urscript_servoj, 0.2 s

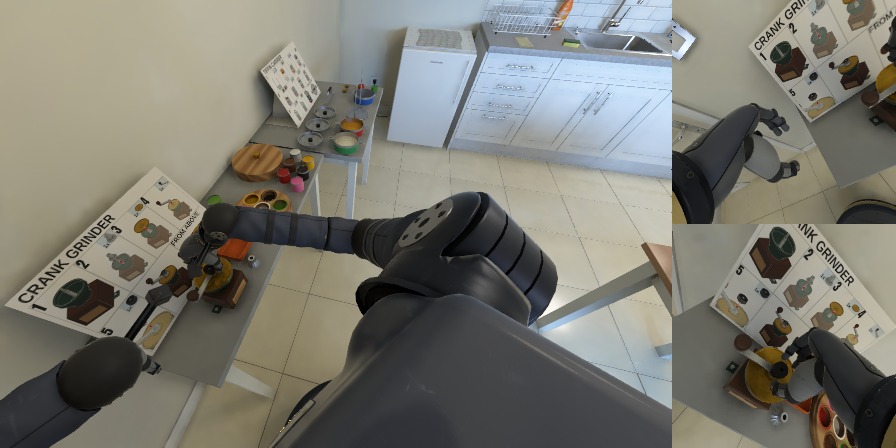R joints 28 27 -37 101 31 -70 12, 552 -120 146, 0 0 -100, 88 47 0, 23, tips 15 20 124, 15 74 126, 6 44 74, -10 41 66, -21 39 59. L joints 74 29 -101 123 36 -101 118, 444 86 200, 0 0 -100, -92 -38 0, 50, tips 15 -14 124, 24 -79 125, 6 -80 125, -10 -40 66, -21 -39 60. Torso joints 826. Base. Camera 96 -61 731, 37 -50 -78, -80 -59 0
servoj([0.4937, 0.4774, -0.6529, 1.7610, 0.5484, -1.2175, 0.2162]) # right
rq_move(193) # right
set_thumb([0.015, 0.020, 0.124]) # right
set_index([0.015, 0.074, 0.126]) # right
set_middle([0.006, 0.044, 0.074]) # right
set_ring([-0.010, 0.041, 0.066]) # right
set_little([-0.021, 0.039, 0.059]) # right
servoj([1.3003, 0.5036, -1.7549, 2.1383, 0.6335, -1.7541, 2.0567]) # left
rq_move(121) # left
set_thumb([0.015, -0.014, 0.124]) # left
set_index([0.024, -0.079, 0.125]) # left
set_middle([0.006, -0.080, 0.125]) # left
set_ring([-0.010, -0.040, 0.066]) # left
set_little([-0.021, -0.039, 0.060]) # left
set_torso([0.826])
set_base([0.000, 0.000, 0.0000])

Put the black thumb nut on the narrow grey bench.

servoj([0.4931, 0.4782, -0.6521, 1.7612, 0.5490, -1.2164, 0.2156]) # right
rq_move(207) # right
set_thumb([0.015, 0.024, 0.125]) # right
set_index([0.016, 0.068, 0.126]) # right
servoj([1.3001, 0.5028, -1.7548, 2.1376, 0.6338, -1.7544, 2.0566]) # left
rq_move(122) # left
set_middle([0.007, -0.079, 0.125]) # left
set_ring([-0.010, -0.041, 0.066]) # left
set_base([0.000, 0.000, -0.0003])
